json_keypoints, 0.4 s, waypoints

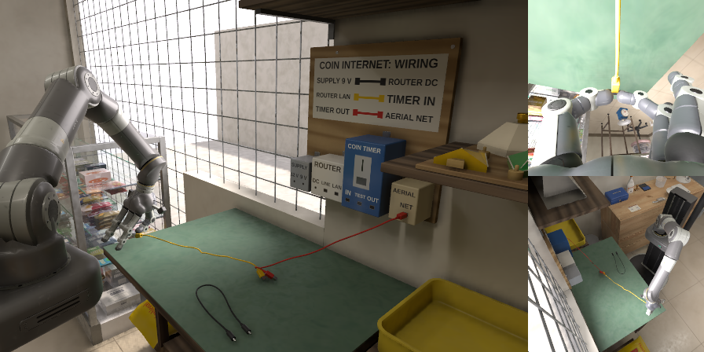R 547 388 820, -17 24 -96, -98 -14 14, 4, tips 0 -16 157, 30 95 177, 0 11 160, -30 103 174. Camera -170 -693 1384, 79 55 -27, 58 -82 0
{"arm": {"points": [567.8, 359.8, 935.2, 559.4, 389.8, 818.7, 535.5, 386.4, 822.1], "thumb": [0.0, -16.4, 157.4], "index": [30.3, 94.5, 176.5], "middle": [0.0, 11.3, 160.0], "ring": [-30.3, 102.5, 173.7]}}

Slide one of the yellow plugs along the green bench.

{"arm": {"points": [566.6, 365.9, 935.1, 556.1, 395.6, 818.8, 536.5, 392.8, 821.6], "thumb": [0.0, 1.2, 144.9], "index": [30.3, 94.4, 176.6], "middle": [0.0, -15.0, 141.5], "ring": [-30.3, 108.4, 169.3]}}
